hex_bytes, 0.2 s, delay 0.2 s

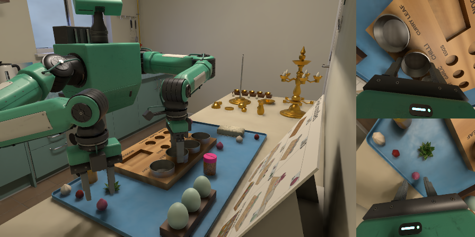R -192 342 483, 0 100 0, 87 0 49, 44. L -8 351 699, 1 100 0, -24 0 97, 75. Camera 401, 0 32 95, 100 1 0

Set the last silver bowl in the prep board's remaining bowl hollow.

8008008008008008009A88008008008008008005AB
